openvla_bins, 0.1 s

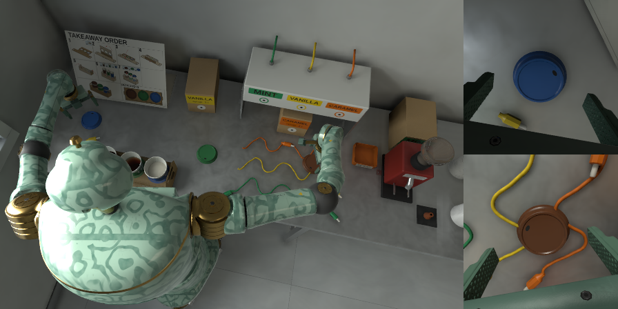R 343 13 1284, -2 37 93, -9 -93 36, 110. L -648 -196 1356, -3 37 93, 84 -50 22, 110. Base. Camera 1277, 1 -37 -93

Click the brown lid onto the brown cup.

131 132 138 128 124 118 255 128 128 128 128 128 128 255 128 128 128
